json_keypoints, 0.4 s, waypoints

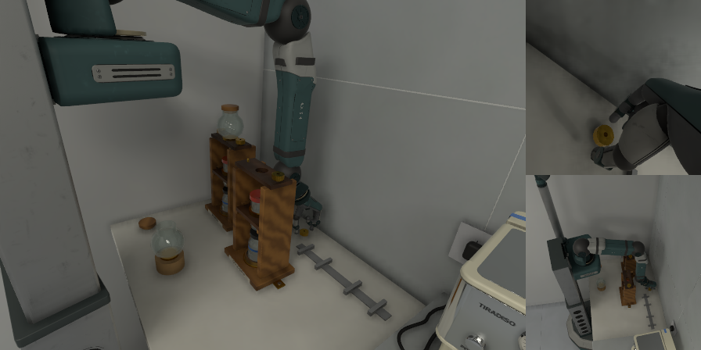R 519 -97 25, -7 5 -100, 96 -28 -8, 26, tips 15 19 124, 15 76 125, 6 44 74. Base. Camera -109 -530 540, 64 64 -41, 72 -69 4
{"arm": {"points": [526.4, -103.1, 144.2, 496.5, -90.9, 26.3, 540.7, -103.9, 22.8], "thumb": [15.3, 18.6, 124.2], "index": [15.2, 75.6, 125.3], "middle": [5.9, 44.0, 74.4]}, "base": [0.0, 0.0, 0.000]}

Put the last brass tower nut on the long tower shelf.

{"arm": {"points": [525.6, -102.5, 137.2, 500.4, -91.9, 18.8, 537.0, -102.8, 16.2], "thumb": [15.4, 24.3, 124.2], "index": [15.3, 69.2, 125.1], "middle": [5.9, 43.9, 74.0]}, "base": [-0.1, 0.0, -0.001]}
